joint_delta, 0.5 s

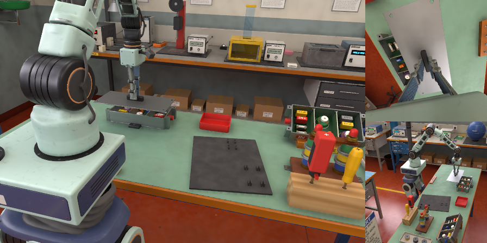R joints 7 31 16 104 -11 47 -74, 510 49 165, -2 0 -100, -100 2 2, 15. Torso joints 445. Base. Camera -426 -371 555, 87 20 -45, 24 -97 3

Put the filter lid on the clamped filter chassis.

R466625488357477515509485 B500500500
